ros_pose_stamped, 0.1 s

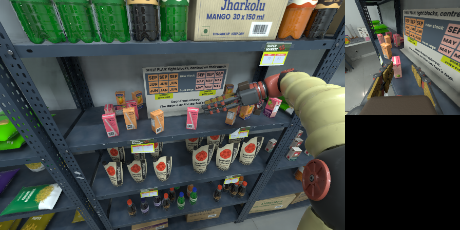R 555 -70 114, 41 79 -46, 88 -47 -1, 58. Base. Head -10 32. Camera 63 173 396, 83 -15 -53, -17 -98 0
pose: {position: {x: 0.5546, y: -0.0702, z: 0.1139}, orientation: {x: -0.732, y: -0.439, z: -0.444, w: 0.272}}
gripper: {position: 0.0576}
base: {forward: 0.0000, left: 0.0000, turn_left: 0.000}
head: {pan: -0.174, tilt: 0.559}

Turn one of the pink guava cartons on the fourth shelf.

pose: {position: {x: 0.5511, y: -0.0660, z: 0.1120}, orientation: {x: -0.722, y: -0.449, z: -0.442, w: 0.285}}
base: {forward: -0.0002, left: 0.0000, turn_left: 0.000}
head: {pan: -0.176, tilt: 0.561}
